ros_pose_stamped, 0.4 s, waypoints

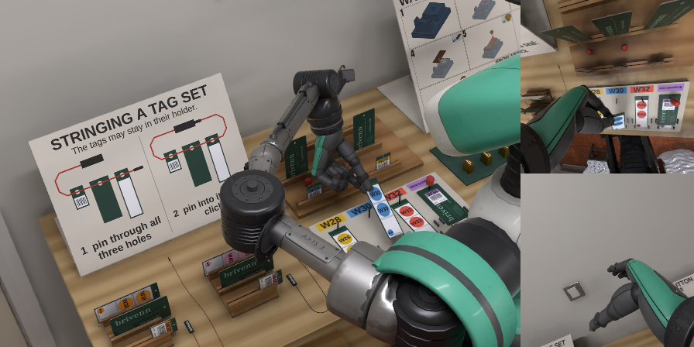R 457 -236 1324, 80 49 -34, 59 -75 31, 96, tips 15 -12 123, 21 106 124, 4 106 125, -13 107 122, -28 104 102. L 384 -72 951, -81 -13 -57, -53 -23 82, 0, tips 15 -41 125, 17 -52 126, 7 -44 65, -10 -41 58, -22 -42 52. Camera -266 766 1995, 54 -49 -69, -71 -70 -7
right_pose: {position: {x: 0.4574, y: -0.2364, z: 1.3240}, orientation: {x: -0.740, y: -0.351, z: -0.570, w: 0.060}}
right_gripper: {position: 0.0960}
right_thumb: {thumb_x: 0.0149, thumb_y: -0.0120, thumb_z: 0.1231}
right_index: {index_x: 0.0211, index_y: 0.1056, index_z: 0.1242}
right_middle: {middle_x: 0.0039, middle_y: 0.1063, middle_z: 0.1253}
right_ring: {ring_x: -0.0125, ring_y: 0.1067, ring_z: 0.1216}
right_little: {little_x: -0.0281, little_y: 0.1044, little_z: 0.1022}
left_pose: {position: {x: 0.3837, y: -0.0720, z: 0.9513}, orientation: {x: 0.712, y: -0.526, z: -0.326, w: 0.331}}
left_gripper: {position: 0.0000}
left_thumb: {thumb_x: 0.0146, thumb_y: -0.0408, thumb_z: 0.1253}
left_index: {index_x: 0.0165, index_y: -0.0517, index_z: 0.1257}
left_middle: {middle_x: 0.0066, middle_y: -0.0444, middle_z: 0.0645}
left_ring: {ring_x: -0.0099, ring_y: -0.0413, ring_z: 0.0577}
left_little: {little_x: -0.0216, little_y: -0.0416, little_z: 0.0518}

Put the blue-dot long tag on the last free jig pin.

right_pose: {position: {x: 0.4572, y: -0.2367, z: 1.3242}, orientation: {x: -0.740, y: -0.351, z: -0.571, w: 0.059}}
left_pose: {position: {x: 0.3777, y: -0.0680, z: 0.9412}, orientation: {x: 0.712, y: -0.523, z: -0.331, w: 0.331}}
left_thumb: {thumb_x: 0.0161, thumb_y: -0.0512, thumb_z: 0.1221}
left_index: {index_x: 0.0179, index_y: -0.0435, index_z: 0.1237}
left_middle: {middle_x: 0.0065, middle_y: -0.0444, middle_z: 0.0644}
left_ring: {ring_x: -0.0100, ring_y: -0.0415, ring_z: 0.0576}
left_little: {little_x: -0.0210, little_y: -0.0407, little_z: 0.0525}
